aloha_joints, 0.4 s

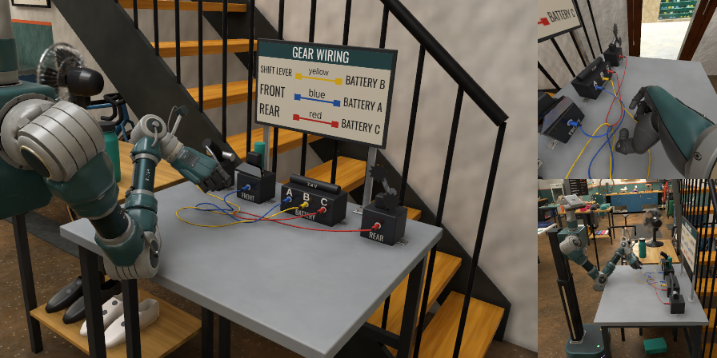R joints 27 -9 -33 105 -50 -115 109, 556 -45 105, 63 0 -78, 0 -100 0, 25, tips 16 19 106, 17 75 108, 7 43 74, -10 40 66, -22 39 60. Torso joints 738. Base. Camera -341 -846 545, 77 55 -33, 59 -81 4
[0.474, -0.158, -0.584, 1.833, -0.865, -2.010, 1.897, 0.26, 0.016, 0.019, 0.106, 0.017, 0.075, 0.108, 0.007, 0.043, 0.074, -0.010, 0.040, 0.066, -0.022, 0.039, 0.060, 0.738, 0.000, 0.000, 0.000]

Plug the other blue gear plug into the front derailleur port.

done
